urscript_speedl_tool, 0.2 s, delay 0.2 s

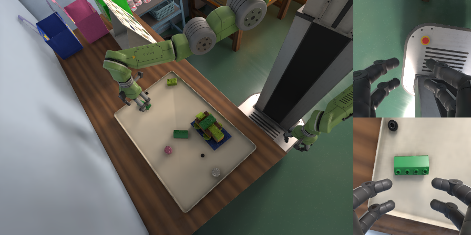R -303 696 420, -6 99 -10, 87 0 -49, 54, tips 19 -35 135, 18 35 135, -18 36 135, -18 -35 135. L 435 957 282, 0 100 0, -71 0 70, 40, tips 18 28 146, 18 -28 146, -18 -28 146, -18 28 146. Base. Camera 1516, -15 89 43, 99 17 0

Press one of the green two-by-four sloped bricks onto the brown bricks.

speedl(in_tool([0.011, 0.000, 0.071, 0.00, 0.00, -0.02]), a=5) # right
rq_move(144) # right
set_thumb([0.000, 0.000, 0.000]) # right
set_index([0.000, 0.000, 0.000]) # right
set_middle([0.000, 0.000, 0.000]) # right
set_ring([0.000, 0.000, 0.000]) # right
speedl(in_tool([0.000, 0.000, 0.000, 0.00, 0.00, 0.00]), a=5) # left
rq_move(174) # left
set_thumb([0.000, 0.000, 0.000]) # left
set_index([0.000, 0.000, 0.000]) # left
set_middle([0.000, 0.000, 0.000]) # left
set_ring([0.000, 0.000, 0.000]) # left
set_base([0.000, 0.000, 0.00])
